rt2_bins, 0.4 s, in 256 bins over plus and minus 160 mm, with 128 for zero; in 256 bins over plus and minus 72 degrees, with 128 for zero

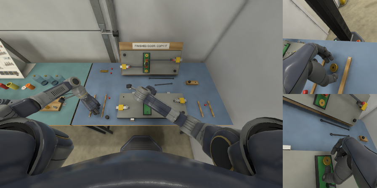R 446 -44 61, 0 0 -100, 85 -52 0, 20, tips 16 22 107, 17 71 107, 7 44 74, -10 40 66, -21 39 59. L 344 340 26, 0 0 -100, 70 71 0, 37, tips 15 -21 124, 24 -73 125, 7 -73 125, -10 -40 66, -21 -39 60. Base. Head 0 60. Camera 100 2 692, 50 0 -87, 0 -100 0

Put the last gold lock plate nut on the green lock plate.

0 128 128 128 128 128 128 201 128 128 128 128 128 128 128 128 128 128 128 128 128 128 128 128 128 121 128 128 128 157 128 128 128 128 128 128 128 128 128 128 128 128 128 128 128 128 128 128 128 128
